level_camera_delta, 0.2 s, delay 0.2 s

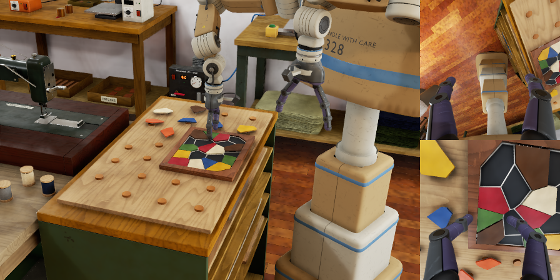R 22 805 1651, -1 100 0, -23 0 -97, 63, tips 0 -40 146, 0 39 147. L 240 549 1220, 0 100 0, -71 0 71, 126, tips 0 75 146, 0 -74 147. Base. Camera 853, 1 45 89, 100 -1 0

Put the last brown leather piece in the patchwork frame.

R493483528500489500501t500500500i500500500 L500500500500500500500
